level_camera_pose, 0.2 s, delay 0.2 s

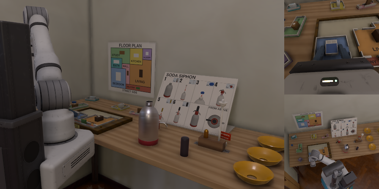R -392 386 1247, 49 57 66, 81 -1 -59, 49. Base. Camera 422, 0 21 98, 100 -2 0
R402596562549557566581499441049 B500500500

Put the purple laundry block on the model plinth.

R399586564544558568584500446049
